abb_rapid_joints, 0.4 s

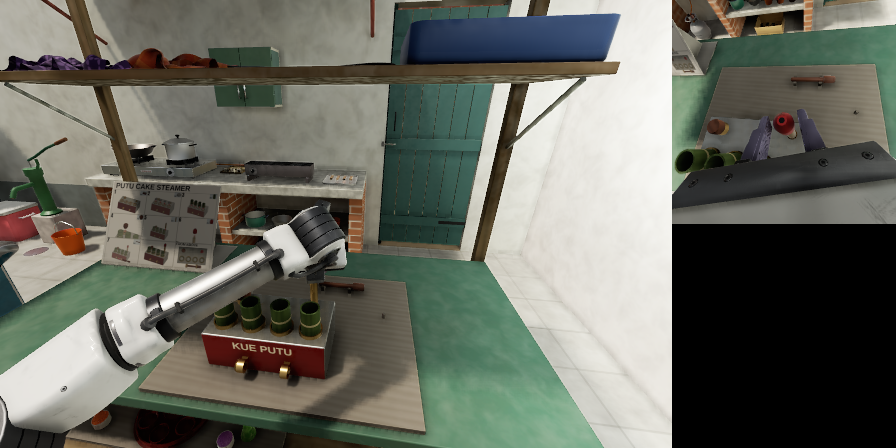R joints -90 101 68 121 -71 -81 119, 717 253 208, 63 33 -71, 47 -88 0, 37. Torso joints 534. Base. Head 20 24. Camera 257 32 540, 86 31 -41, 34 -94 0
MoveAbsJ [-89.9,100.6,68.1,120.5,-70.9,-81.0,118.7], vmax, fine, tool0;
g_MoveTo 36.9;
Set_torso [534.0];
Set_base [0.0,0.0,0.0];
Set_head [20.1,24.1];

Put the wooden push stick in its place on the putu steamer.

MoveAbsJ [-90.2,102.6,64.4,120.7,-74.7,-84.3,117.2], vmax, fine, tool0;
Set_base [-0.1,-0.1,0.0];
